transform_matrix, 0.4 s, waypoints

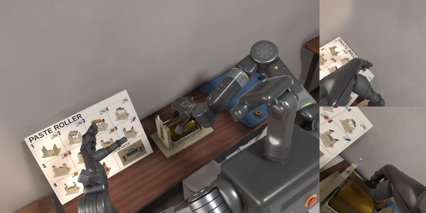R 488 39 128, 42 -10 -90, 91 12 41, 7, tips 15 35 124, 21 57 126, 4 55 125, -13 52 122, -28 53 110. L 354 366 361, 47 -88 7, -88 -47 -3, 96, tips 15 12 123, 21 -106 124, 4 -106 125, -13 -107 122, -28 -104 102. Base. Camera -253 456 1002, 66 -30 -69, -51 -85 -11
right matrix: -0.072 0.905 0.419 0.488 0.988 0.123 -0.095 0.039 -0.138 0.407 -0.903 0.128; gripper: 0.007; thumb: 0.015 0.035 0.124; index: 0.021 0.057 0.126; middle: 0.004 0.055 0.125; ring: -0.013 0.052 0.122; little: -0.028 0.053 0.110
left matrix: -0.056 -0.882 0.468 0.354 0.045 -0.470 -0.882 0.366 0.997 -0.028 0.065 0.361; gripper: 0.096; thumb: 0.015 0.012 0.123; index: 0.021 -0.106 0.124; middle: 0.004 -0.106 0.125; ring: -0.013 -0.107 0.122; little: -0.028 -0.104 0.102
base: 0.000 0.000 0.000

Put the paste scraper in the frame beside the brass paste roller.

right matrix: -0.107 0.981 0.160 0.503 0.987 0.124 -0.100 0.039 -0.118 0.147 -0.982 0.129; gripper: 0.000; thumb: 0.014 0.040 0.123; index: 0.021 0.054 0.125; ring: -0.013 0.051 0.122
left matrix: -0.056 -0.882 0.467 0.354 0.044 -0.470 -0.882 0.367 0.998 -0.029 0.065 0.361
